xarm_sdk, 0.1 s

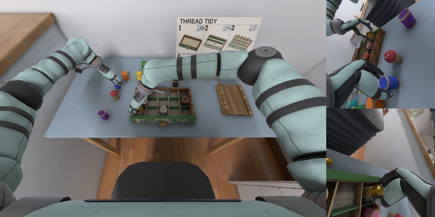R 410 108 72, 23 12 -97, -71 70 -8, 24, tips 13 20 104, 18 57 106, 3 57 105. L 592 263 51, 26 -5 -96, 48 87 8, 40, tips 13 -12 105, 18 -65 106, 3 -65 105. Base. Head 0 52. Camera 134 1 531, 51 0 -86, 0 -100 0
right.set_servo_cartesian([410.3, 108.4, 72.0, -175.1, 14.3, -133.5])
right.set_gripper_position(251)
right.move_thumb(12.7, 20.5, 104.1)
right.move_index(18.0, 57.0, 105.6)
right.move_middle(3.4, 56.7, 105.2)
left.set_servo_cartesian([592.4, 262.5, 50.8, 175.1, 14.4, 149.9])
left.set_gripper_position(426)
left.move_thumb(12.8, -12.3, 104.8)
left.move_index(17.9, -65.2, 105.8)
left.move_middle(3.5, -65.5, 105.3)
base.move(0.0, 0.0, 0.0)
head.move(-0.1, 51.6)

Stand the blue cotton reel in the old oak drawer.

right.set_servo_cartesian([410.0, 108.5, 68.2, -175.0, 14.4, -133.5])
right.set_gripper_position(223)
right.move_thumb(12.7, 20.9, 104.1)
right.move_index(18.1, 56.5, 105.6)
left.set_servo_cartesian([592.2, 262.8, 47.1, 175.0, 14.5, 149.9])
left.set_gripper_position(331)
left.move_thumb(12.8, -16.7, 104.8)
left.move_index(17.9, -58.8, 105.8)
left.move_middle(3.5, -60.6, 105.4)
